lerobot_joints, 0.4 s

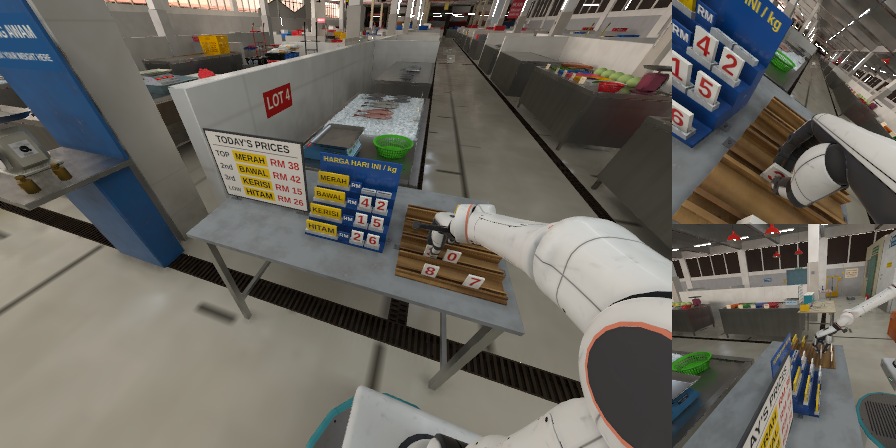R joints -3 0 123 -11 18 3, 620 49 66, 8 0 -100, 100 2 8, 15, tips 21 48 177, 34 85 179, 9 84 178, -14 57 94, -31 56 84. Torso joints 351. Base. Head 20 42. Camera 20 185 637, 70 26 -67, 34 -94 0
{"j1.pos": -3.4, "j2.pos": 0.3, "j3.pos": 122.7, "j4.pos": -10.5, "j5.pos": 17.8, "j6.pos": 3.3, "grip.pos": 11, "thumb_x.pos": 21.0, "thumb_y.pos": 48.4, "thumb_z.pos": 177.2, "index_x.pos": 33.5, "index_y.pos": 84.9, "index_z.pos": 178.6, "middle_x.pos": 9.3, "middle_y.pos": 83.8, "middle_z.pos": 178.1, "ring_x.pos": -13.9, "ring_y.pos": 57.1, "ring_z.pos": 93.7, "little_x.pos": -30.6, "little_y.pos": 55.8, "little_z.pos": 84.4, "t1.pos": 350.9, "forward.pos": 0.0, "left.pos": 0.0, "turn_left.pos": 0.0, "pan.pos": 20.1, "tilt.pos": 41.7}

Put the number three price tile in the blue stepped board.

{"j1.pos": -3.5, "j2.pos": 0.4, "j3.pos": 123.0, "j4.pos": -10.7, "j5.pos": 17.2, "j6.pos": 3.9, "grip.pos": 0, "thumb_x.pos": 21.1, "thumb_y.pos": 55.6, "thumb_z.pos": 177.0, "index_x.pos": 33.5, "index_y.pos": 77.0, "index_z.pos": 178.4, "middle_x.pos": 9.3, "middle_y.pos": 76.0, "middle_z.pos": 178.2, "ring_x.pos": -14.0, "ring_y.pos": 57.7, "ring_z.pos": 92.9, "little_x.pos": -30.5, "little_y.pos": 55.9, "little_z.pos": 83.9, "t1.pos": 350.9, "forward.pos": 0.0, "left.pos": 0.1, "turn_left.pos": 0.0, "pan.pos": 19.9, "tilt.pos": 41.7}
